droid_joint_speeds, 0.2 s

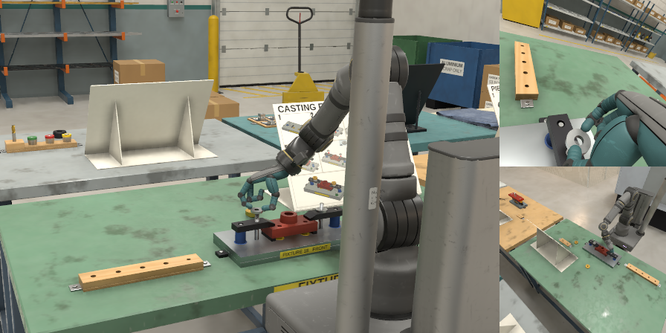R joints 5 10 -4 120 56 56 -82, 414 85 93, -25 28 -93, 71 70 2, 12, tips 14 22 91, 14 55 92, 5 38 54. Torso joints 524. Base. Camera -764 694 578, 86 -43 -28, -44 -90 2

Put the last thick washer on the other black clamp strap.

[-0.01, 0.02, 0.01, 0.00, 0.02, -0.02, -0.01, 1.00, 0.000, 0.000, 0.000, 0.000, 0.000, 0.000, 0.000, 0.000, 0.000, 0.000, 0.000, 0.000, 0.00]
